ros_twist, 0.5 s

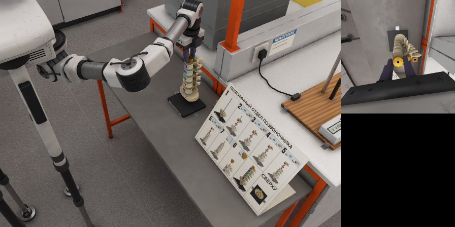R 744 -157 282, 0 0 -100, 99 16 0, 27. Base. Camera 80 -1032 1171, 36 55 -75, 84 -54 1

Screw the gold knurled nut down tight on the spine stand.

twist: {linear: {x: 0.000, y: 0.000, z: 0.000}, angular: {x: 0.00, y: 0.00, z: -1.97}}
gripper: {position: 0.023}
cmd_vel: {linear: {x: 0.000, y: 0.000}, angular: {z: 0.000}}
